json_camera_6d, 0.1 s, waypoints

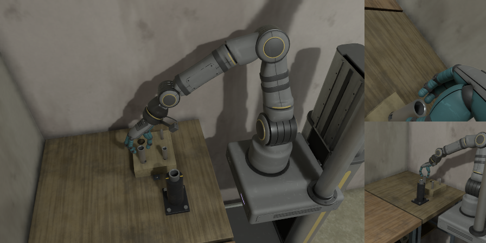R -134 85 1021, 1 70 71, -95 24 -22, 33, tips 13 16 105, 18 62 106, 3 62 106. Camera 1724, -1 -70 -71
{"arm": {"position": [-0.134, 0.085, 1.021], "rotation": [0.321, 0.674, -0.665, -0.947, 0.237, -0.216], "gripper": 0.033, "thumb": [0.013, 0.016, 0.105], "index": [0.018, 0.062, 0.106], "middle": [0.003, 0.062, 0.106]}}

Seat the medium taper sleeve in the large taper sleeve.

{"arm": {"position": [-0.135, 0.089, 1.024], "rotation": [0.320, 0.675, -0.665, -0.947, 0.236, -0.216], "gripper": 0.017, "thumb": [0.013, 0.024, 0.105], "index": [0.018, 0.052, 0.106], "middle": [0.003, 0.052, 0.106]}}
